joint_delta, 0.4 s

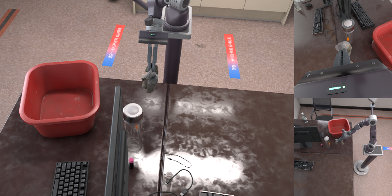R joints 35 16 28 128 36 0 -48, 518 -85 283, 63 2 -78, 3 -100 0, 5. Camera 1437 -18 1096, -68 -6 -73, -11 99 2

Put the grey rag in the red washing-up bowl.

R512502385422467571537495
